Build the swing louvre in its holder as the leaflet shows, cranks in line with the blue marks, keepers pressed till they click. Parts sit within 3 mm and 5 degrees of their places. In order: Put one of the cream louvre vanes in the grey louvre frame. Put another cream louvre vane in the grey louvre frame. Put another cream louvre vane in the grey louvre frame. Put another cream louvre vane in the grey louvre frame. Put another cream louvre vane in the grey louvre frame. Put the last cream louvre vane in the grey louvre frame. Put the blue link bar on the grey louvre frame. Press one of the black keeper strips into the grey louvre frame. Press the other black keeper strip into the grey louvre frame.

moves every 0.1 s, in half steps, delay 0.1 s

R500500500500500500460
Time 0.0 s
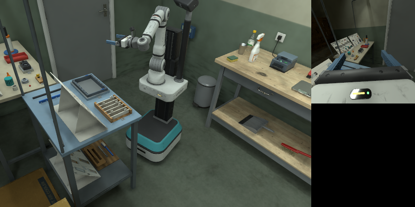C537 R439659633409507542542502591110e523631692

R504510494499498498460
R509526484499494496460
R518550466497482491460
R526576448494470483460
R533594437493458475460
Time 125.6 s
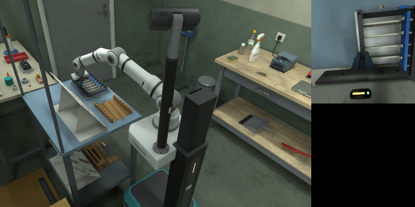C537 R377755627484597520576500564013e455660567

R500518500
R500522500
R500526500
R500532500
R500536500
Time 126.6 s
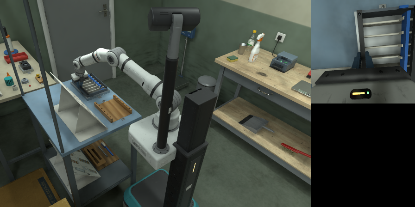C537 R377755627484597520577500564013e455660567

hold
hold
R498502501
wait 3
R500500500
hold
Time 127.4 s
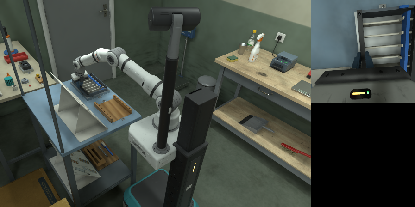C537 R377755627484597520577500564013e455660567

hold
hold
R500500500500500500510
R500500500500500500509
hold
hold
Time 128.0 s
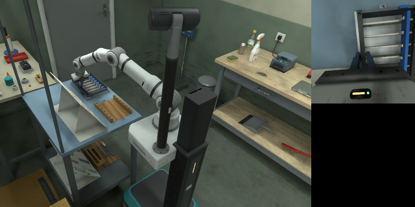C537 R377755627484597520577500564022e455660567

R500496500
R500486500
R501470497
R511454490
R523440481500500500518
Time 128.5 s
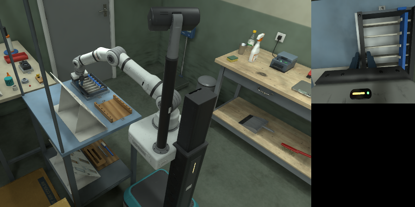C537 R377752627484597520577500564022e456658566

R538436469
R548436461
R553436458
R553436458
R548442461
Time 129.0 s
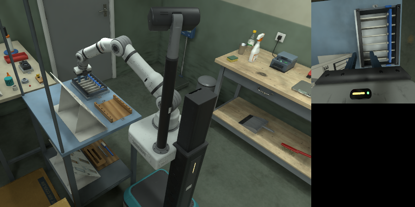C537 R387736619483597520577500564040e465637560

R542450468
R530464476
R518478485
R508490493
R503496497
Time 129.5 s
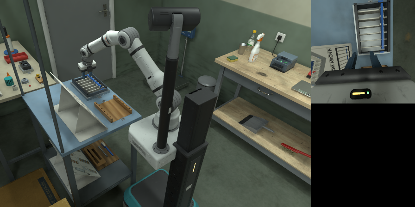C537 R397724611483597520577500564040e474624553

hold
hold
hold
hold
hold
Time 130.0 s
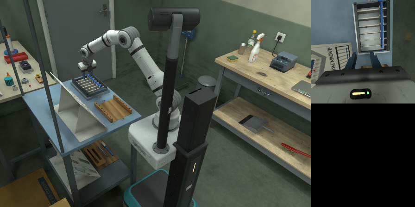C537 R397724611484597520577500564040e474623553

hold
hold
hold
hold
hold
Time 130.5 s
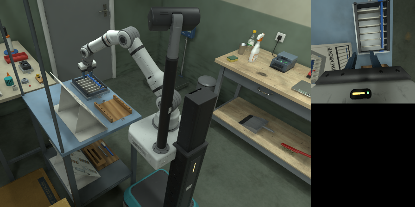C537 R397724611484597520577500564040e474623553

done
